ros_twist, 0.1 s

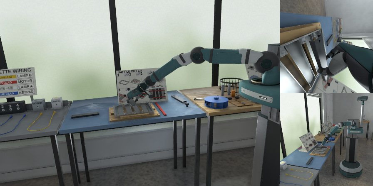R 667 -552 90, 0 -65 -76, 100 0 0, 22, tips 15 20 124, 15 70 126, 7 45 63. Base. Camera 917 905 573, -20 -94 -27, -97 23 -6

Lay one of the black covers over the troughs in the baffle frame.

twist: {linear: {x: -0.064, y: -0.003, z: -0.001}, angular: {x: 0.00, y: 0.00, z: -0.05}}
gripper: {position: 0.007}
thumb: {thumb_x: 0.000, thumb_y: 0.000, thumb_z: 0.000}
index: {index_x: 0.000, index_y: 0.000, index_z: 0.000}
middle: {middle_x: 0.000, middle_y: 0.000, middle_z: 0.000}
cmd_vel: {linear: {x: 0.000, y: 0.000}, angular: {z: 0.00}}
